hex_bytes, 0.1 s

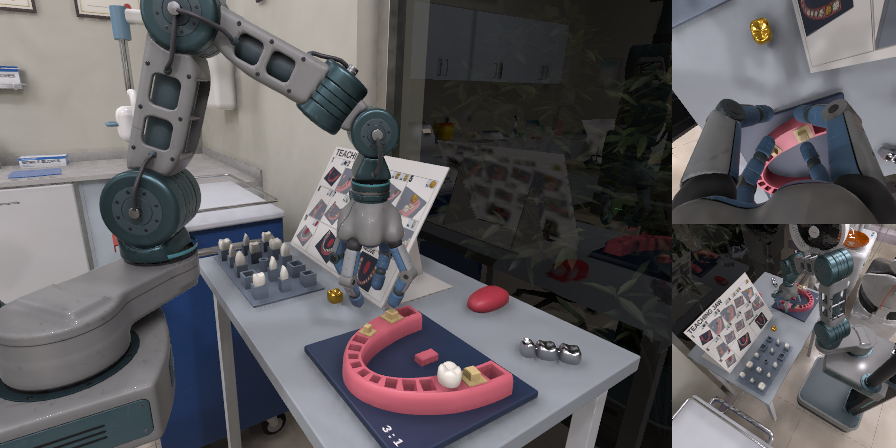R 54 304 612, 1 100 5, 83 2 -56, 60, tips 0 -32 158, 32 0 158, 0 47 158, -32 0 157. Base. Camera 383, 0 30 96, 100 0 0

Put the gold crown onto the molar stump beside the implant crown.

8396CF81A7E9811961B338008008008008008008007CE801800800800800800800
